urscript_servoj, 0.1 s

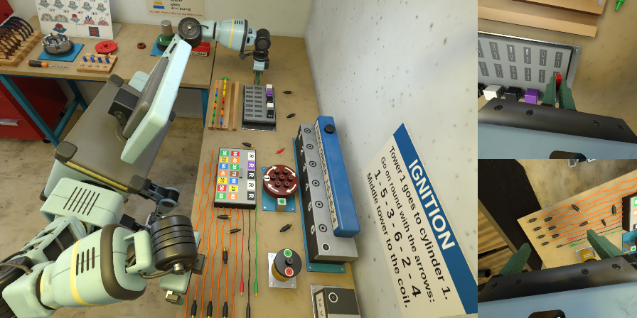R joints 21 132 40 91 132 -104 27, 440 -373 268, 0 0 -100, 0 100 0, 110. L joints 10 125 11 73 125 -83 -5, 497 591 92, 0 0 -100, -5 100 0, 8. Torso joints 270. Base. Camera 543 -495 912, -5 58 -81, 98 17 6
servoj([0.3597, 2.3088, 0.6907, 1.5855, 2.3117, -1.8228, 0.4709]) # right
rq_move(0) # right
servoj([0.1717, 2.1746, 0.1944, 1.2684, 2.1826, -1.4565, -0.0915]) # left
rq_move(237) # left
set_torso([0.270])
set_base([0.000, 0.000, 0.0000])

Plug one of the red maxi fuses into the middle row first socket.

servoj([0.3619, 2.3072, 0.6907, 1.5874, 2.3124, -1.8236, 0.4721]) # right
servoj([0.1110, 2.1838, 0.2042, 1.2524, 2.1982, -1.4062, -0.0126]) # left
rq_move(255) # left
set_base([0.000, 0.000, 0.0001])
